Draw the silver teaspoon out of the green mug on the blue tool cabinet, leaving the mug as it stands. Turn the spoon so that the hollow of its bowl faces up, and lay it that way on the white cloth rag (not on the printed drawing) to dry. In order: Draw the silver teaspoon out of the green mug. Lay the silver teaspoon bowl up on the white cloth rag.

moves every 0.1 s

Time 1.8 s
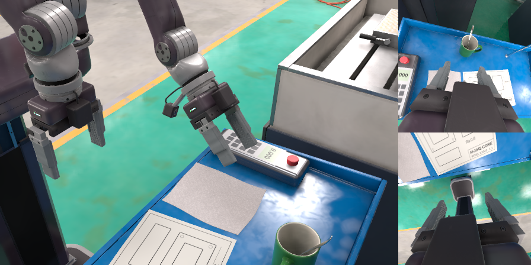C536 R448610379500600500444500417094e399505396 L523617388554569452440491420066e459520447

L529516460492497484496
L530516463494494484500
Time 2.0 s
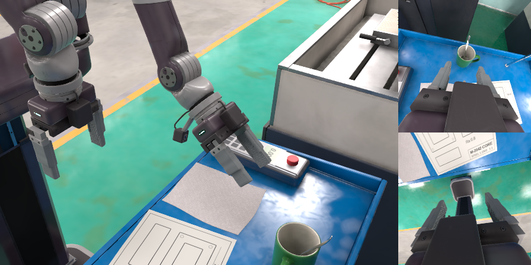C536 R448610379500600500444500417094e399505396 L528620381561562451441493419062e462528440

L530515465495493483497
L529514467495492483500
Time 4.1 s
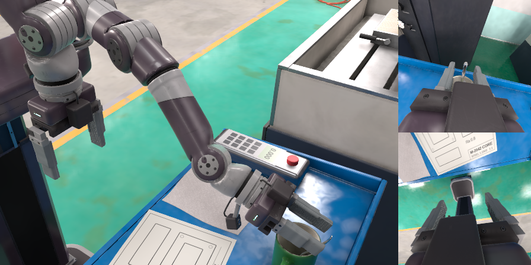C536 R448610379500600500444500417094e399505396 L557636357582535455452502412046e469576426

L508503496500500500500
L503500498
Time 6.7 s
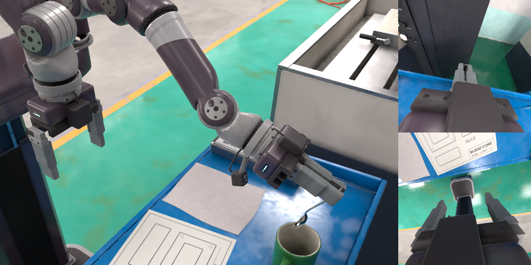C536 R448610379499600500444500417094e399505396 L556608358578539451447500415008e469554429

L484488518502511512500
L482503523503510514500
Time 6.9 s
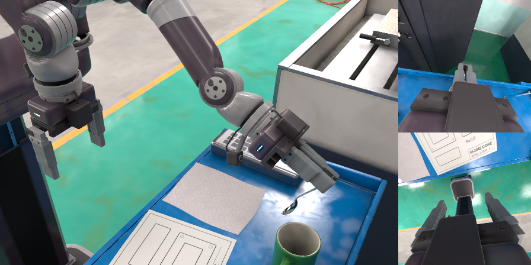C536 R448610379499600500444500417094e399505396 L552607361570546446441496420008e469545433

Re501502499 L479516528506507515500e503476516
L478523531509504515500
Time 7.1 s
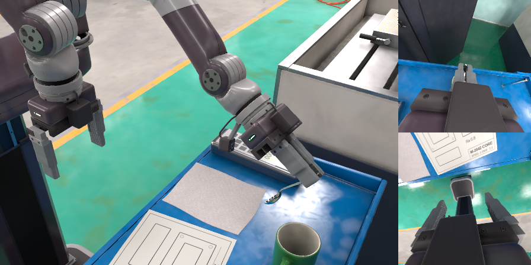C536 R448610379499600500444500417094e399505396 L548611367562556445438493422008e469539437

L479525529511501514500
L482525527511499512500
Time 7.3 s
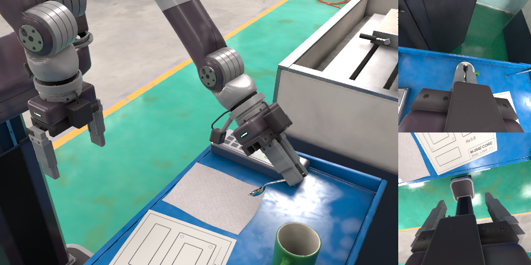C536 R448610379499600500444500417094e399505396 L544616373556566450438493422008e469536439

L482525526511499512500
L479529528512500513500
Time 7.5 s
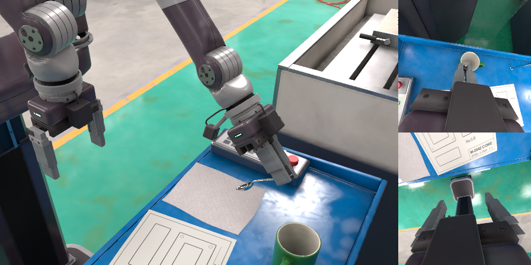C536 R448610379499600500444500417094e399505396 L540622379551574456439495421008e469535440

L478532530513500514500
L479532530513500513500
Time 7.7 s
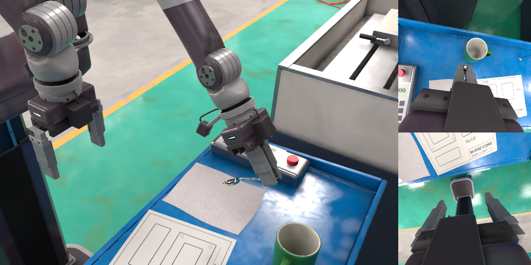C536 R448610379499600500444500417094e399505396 L536629385543582463440496420008e470535440

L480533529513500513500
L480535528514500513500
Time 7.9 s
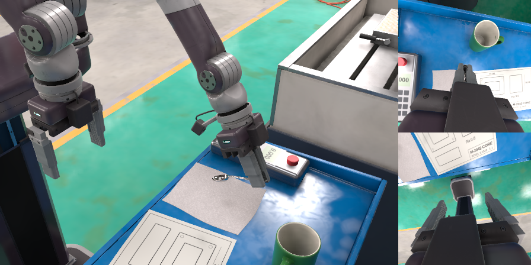C536 R448610379500600500444500417094e399505396 L531636391535589471440498420008e471536441

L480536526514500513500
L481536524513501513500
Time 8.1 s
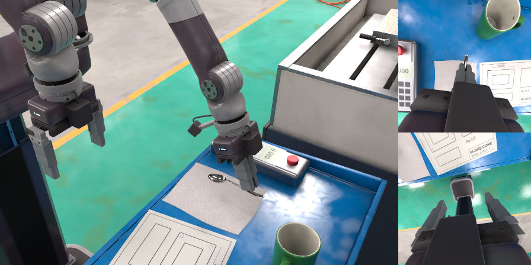C536 R448610379500600500444500417094e399505396 L527644397526595481440500420000e472540440

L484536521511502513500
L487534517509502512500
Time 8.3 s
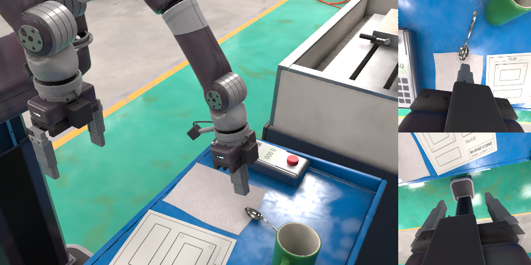C536 R448610379500600500444500417094e399505396 L524652401517598488438501421000e474545439

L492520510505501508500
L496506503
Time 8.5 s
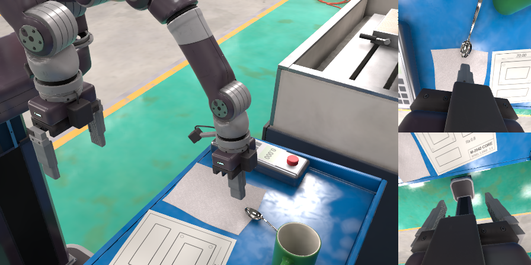C536 R448610379499600500444500417094e399505396 L523655402512599490438500422000e476550439

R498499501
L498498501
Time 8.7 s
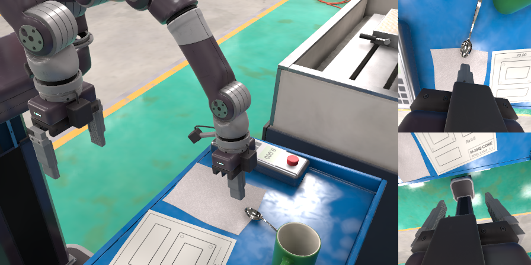C536 R448610379500600500444500417094e399505396 L523655402512599490438500422000e476550439

L499498501
L501499500500500500526
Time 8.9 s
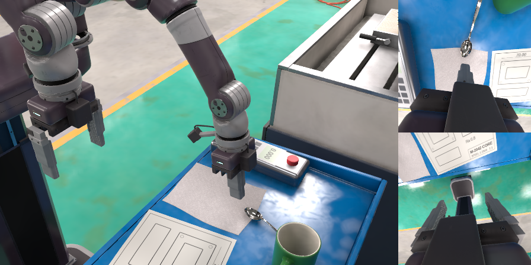C536 R448610379500600500444500417094e399505396 L523655402512599490438500422000e476549439

L507499494498501498500
L515498487496502495500
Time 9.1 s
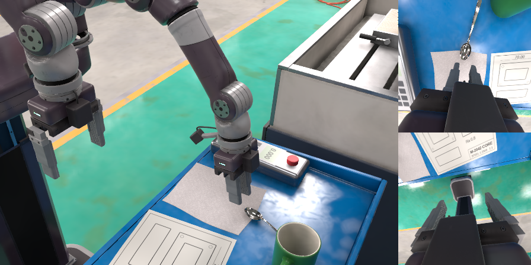C536 R448610379499600500444500417094e399505396 L525655400514598488437500422026e476550439

L525496477493503491500
R499499500 L534496469490504489500
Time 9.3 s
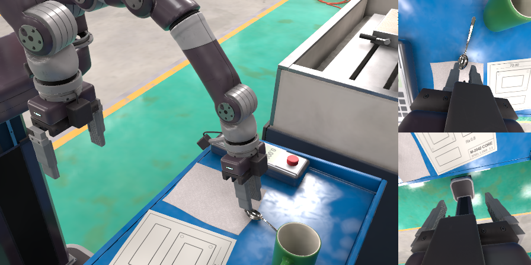C536 R448610379500600500444500417094e399505396 L530655397518597485436500423026e477553438

L538500466490505488500
L536505469491505489500
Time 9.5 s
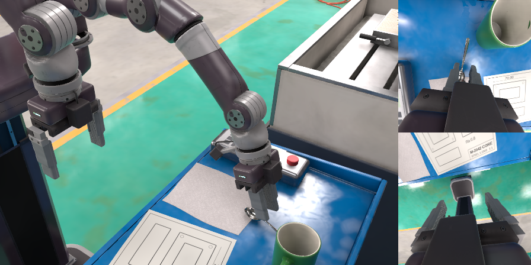C536 R448610379500600500444500417094e399505396 L540655388527593476432500426026e478560437

L524511479493503492500
L511515490
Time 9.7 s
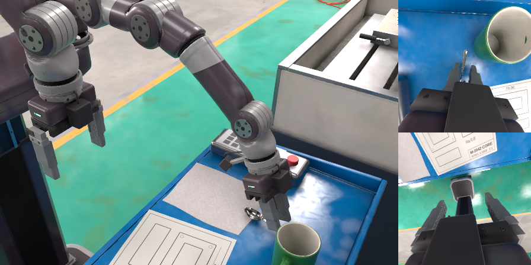C536 R448610379500600500444500417094e399505396 L544659384530591472431500428026e479568437

L503510498
L500503500
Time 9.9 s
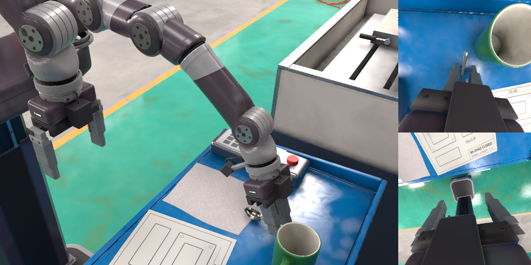C536 R448610379500600500444500417094e399505396 L545660383530591471431500428026e479572437

hold
hold
